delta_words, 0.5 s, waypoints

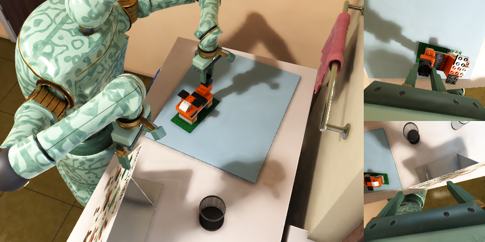R -135 816 501, 0 100 0, -38 0 -92, 110. L 66 1029 927, 0 100 0, -64 0 -77, 30. Base. Camera 1868, -2 82 58, 100 2 0

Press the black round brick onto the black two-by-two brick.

R right 2 L right 0 open 15 B500500500
